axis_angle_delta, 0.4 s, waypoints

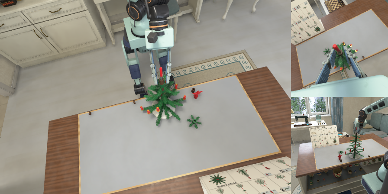R 520 -9 327, 55 -13 -82, -22 -98 1, 34. Camera 842 -82 849, -44 -1 -90, 23 97 -13

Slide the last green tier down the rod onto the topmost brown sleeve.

position: -1.3 0.8 1.1; rotation: -0.01 0.00 -1.00 1.5; gripper: 3.7
